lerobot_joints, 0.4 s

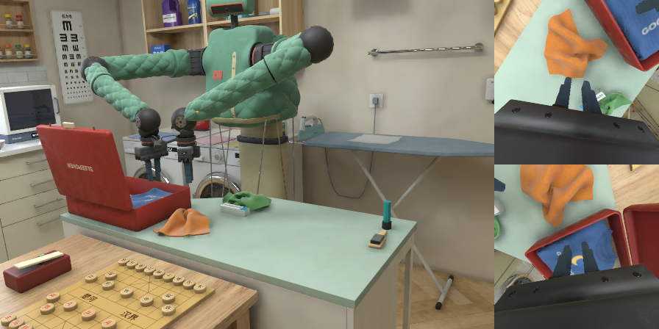R joints 91 15 -111 94 89 -69 1, 741 103 975, -1 0 -100, 98 -21 0, 20. L joints 99 48 -123 111 86 -64 7, 703 242 976, -1 0 -100, -83 -56 1, 21. Torso joints 823. Base. Camera 1758 1267 1375, -78 -57 -24, -58 81 -5
{"right_j1.pos": 90.9, "right_j2.pos": 15.1, "right_j3.pos": -110.9, "right_j4.pos": 93.7, "right_j5.pos": 89.2, "right_j6.pos": -69.3, "right_j7.pos": 0.6, "right_grip.pos": 19, "left_j1.pos": 99.3, "left_j2.pos": 47.5, "left_j3.pos": -122.8, "left_j4.pos": 111.4, "left_j5.pos": 86.3, "left_j6.pos": -63.6, "left_j7.pos": 6.7, "left_grip.pos": 19, "t1.pos": 823.4, "forward.pos": 0.0, "left.pos": 0.0, "turn_left.pos": 0.0}

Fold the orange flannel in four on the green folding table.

{"right_j1.pos": 88.0, "right_j2.pos": 7.6, "right_j3.pos": -110.2, "right_j4.pos": 80.9, "right_j5.pos": 90.7, "right_j6.pos": -68.9, "right_j7.pos": 0.1, "right_grip.pos": 19, "left_j1.pos": 98.3, "left_j2.pos": 50.6, "left_j3.pos": -124.3, "left_j4.pos": 106.5, "left_j5.pos": 86.9, "left_j6.pos": -61.5, "left_j7.pos": 10.2, "left_grip.pos": 19, "t1.pos": 823.3, "forward.pos": 0.0, "left.pos": 0.0, "turn_left.pos": 0.0}
